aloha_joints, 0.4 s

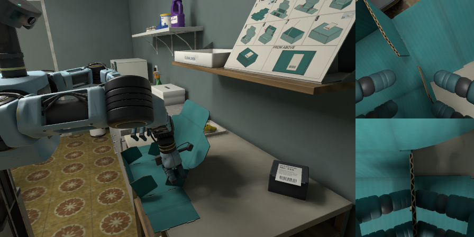R joints 103 29 -126 101 -94 56 -18, 490 -121 921, 16 0 -99, 0 -100 0, 0, tips 19 -7 107, 19 5 107, -19 7 106, -19 -5 106. L joints 97 43 -105 112 -91 77 128, 435 137 990, 3 -1 -100, 51 86 1, 34, tips 19 25 109, 19 -25 110, -19 -25 110, -19 25 109. Torso joints 765. Base. Camera 257 -784 1403, 33 88 -33, 93 -37 -4
[1.695, 0.755, -1.840, 1.959, -1.587, 1.346, 2.237, 0.31, 0.019, 0.025, 0.109, 0.019, -0.025, 0.110, -0.019, -0.025, 0.110, -0.019, 0.025, 0.109, 1.794, 0.510, -2.196, 1.754, -1.636, 0.973, -0.322, 0.00, 0.019, -0.007, 0.107, 0.019, 0.005, 0.107, -0.019, 0.007, 0.106, -0.019, -0.005, 0.106, 0.765, 0.000, 0.000, 0.000]

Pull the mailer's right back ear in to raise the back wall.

[1.678, 0.760, -1.845, 1.994, -1.652, 1.334, 2.810, 0.31, 0.019, 0.025, 0.109, 0.019, -0.026, 0.109, -0.019, -0.026, 0.109, -0.019, 0.026, 0.109, 1.794, 0.510, -2.199, 1.758, -1.648, 0.967, -0.312, 0.00, 0.019, 0.006, 0.095, 0.019, -0.013, 0.088, -0.019, -0.011, 0.090, -0.019, 0.012, 0.092, 0.765, 0.000, 0.000, 0.000]
